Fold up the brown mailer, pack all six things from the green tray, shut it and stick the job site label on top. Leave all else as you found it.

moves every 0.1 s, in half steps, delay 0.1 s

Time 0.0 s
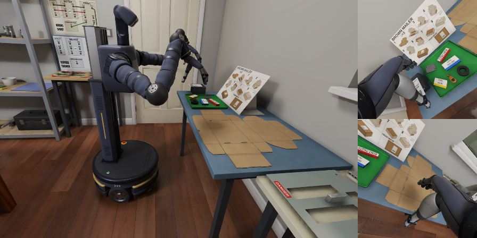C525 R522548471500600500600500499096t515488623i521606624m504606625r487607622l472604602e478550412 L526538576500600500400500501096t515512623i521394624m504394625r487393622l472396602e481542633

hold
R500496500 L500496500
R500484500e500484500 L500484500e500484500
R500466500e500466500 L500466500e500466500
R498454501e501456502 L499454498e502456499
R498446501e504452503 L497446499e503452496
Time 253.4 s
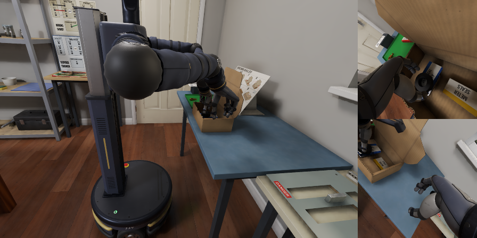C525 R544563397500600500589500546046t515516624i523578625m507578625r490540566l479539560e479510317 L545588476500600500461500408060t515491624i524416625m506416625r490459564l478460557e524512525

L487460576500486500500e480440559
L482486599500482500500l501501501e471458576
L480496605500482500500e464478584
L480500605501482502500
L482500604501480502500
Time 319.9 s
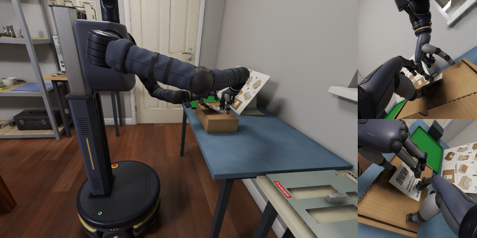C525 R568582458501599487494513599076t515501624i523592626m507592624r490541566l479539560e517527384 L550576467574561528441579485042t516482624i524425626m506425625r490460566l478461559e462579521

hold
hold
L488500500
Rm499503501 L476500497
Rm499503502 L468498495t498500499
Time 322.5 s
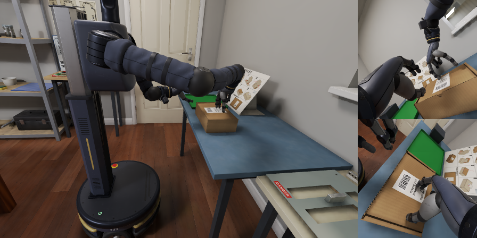C525 R559580456502599486494514599078t515501624i524593626m506594625r490541566l479539560e516527376 L524567463578555528446583486041t515481624i524425626m506425625r490460566l478461559e453584522

R494520501
R500514500
hold
Ri499500500m499501501
hold
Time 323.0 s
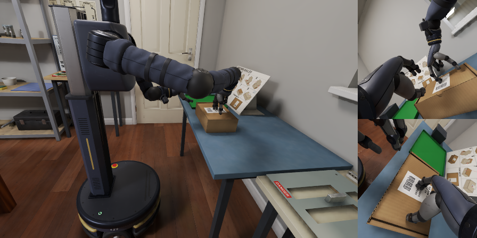C525 R557582456501599487494513599077t515501624i524593626m507592624r490541566l479539560e515528375 L524567463578555528446583486041t515481624i524425626m506425625r490460566l478461559e453584522

hold
R491492496
R478482494
R464484493
R453496494
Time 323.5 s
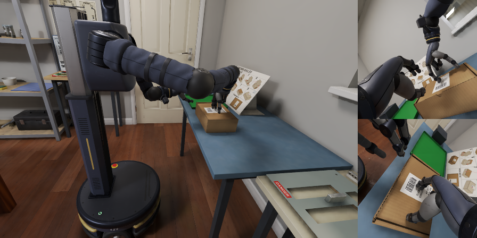C525 R554580456501599486494514599077t515501624i523593625m506593625r490541566l479539560e515527373 L524567463578556528446583486041t515481624i524425626m506425625r490460566l478461559e453584522

R466514496
R487524498
R497518499
hold
hold
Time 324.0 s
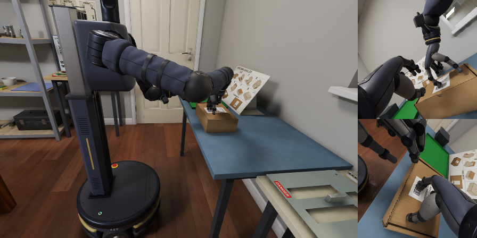C525 R548582455502599487494513599077t515501624i523593625m506592625r490541566l479539560e513529369 L524567463578555528446583486041t515481624i524425626m506425625r490460566l478461559e453584522

Rm501501501
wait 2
R504492498
R510478497
R528476501
R546486500
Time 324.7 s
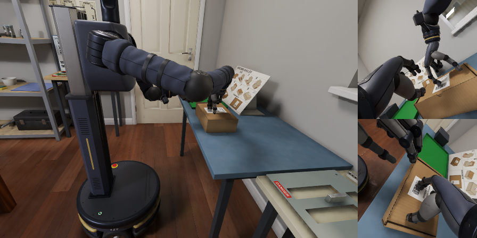C525 R549580454501599486494514599077t515501624i523593625m507593626r490541566l479539560e514528369 L524567463578556528446583486041t515481624i524425626m506425625r490460566l478461559e453584522

R557494500
R557498500e509492534
R547506499e508494530
R536514499e505500525
R518522499
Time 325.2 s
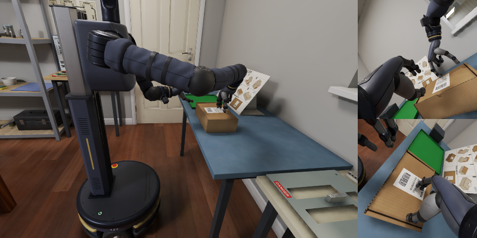C525 R564579454501599486494514599077t515501624i523593625m507593626r490541566l479539560e517526379 L524567463578555528446583486041t515481624i524425626m506425625r490460566l478461559e453584522

R504524500
R500516500
Rm499501500
hold
hold
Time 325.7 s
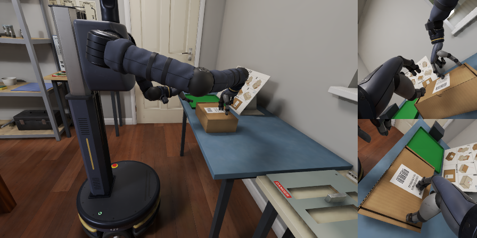C525 R565582455501599487494513599077t515501624i523593625m507592625r490541566l479539560e516528379 L523567463578555528446583486041t515481624i524425626m506425625r490460566l478461559e452584522

hold
R499488494i501500500m499502501
R496466489 L500498500
R487448473 L492486498
R474442453m501499500 L482474496
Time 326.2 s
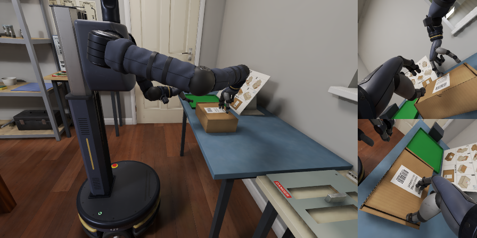C525 R565577453501599486494514599078t515501624i524593626m506594625r490541566l479539560e516526378 L524567463578556528446583486041t515481624i524425626m506425625r490460566l478461559e452584522

R465440437 L476468493501500497500
R462444427e477472421 L474464494
R461446426e474470423 L472462495
R461446426 L472462495501500497500
R458444425 L472462495
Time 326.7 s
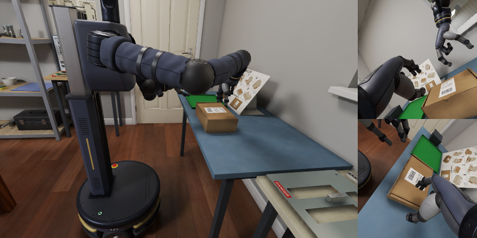C525 R555562435502599486494514599077t515501624i524593626m507593625r490541566l479539560e511519358 L517557462579554528447584487041t515481624i524425626m506425625r490460566l478461559e453585519

R461448430 L475462496
R479470457 L485478497499500498500
R494490485
hold
hold
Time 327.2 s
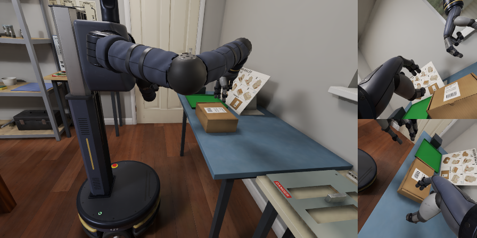C525 R548553423501599486494514599077t515501624i524593626m507593625r490541566l479539560e504516346 L513551461580553528448585486041t515481624i524425626m506425625r490460566l478461559e453585515

hold
hold
hold
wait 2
R498500501
hold
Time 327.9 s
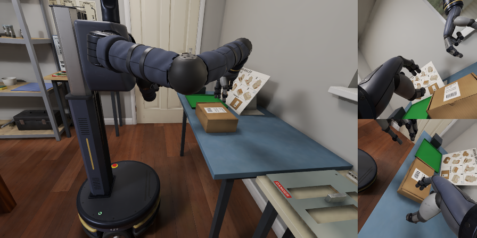C525 R549553423501599486494514599077t515501624i524593626m507593625r490541566l479539560e504516346 L513551461580553528448585486041t515481624i524425626m506425625r490460566l478461559e453585515

hold
hold
hold
hold
hold
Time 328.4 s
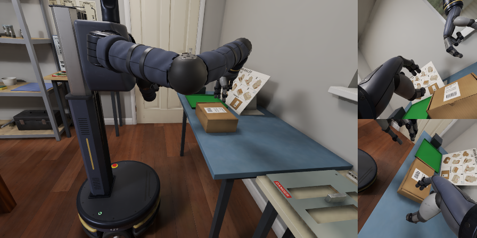C525 R548553423501599486494514599077t515501624i524593626m507593625r490541566l479539560e504516346 L513551461580553528448585486041t515481624i524425626m506425625r490460566l478461559e453585515

done
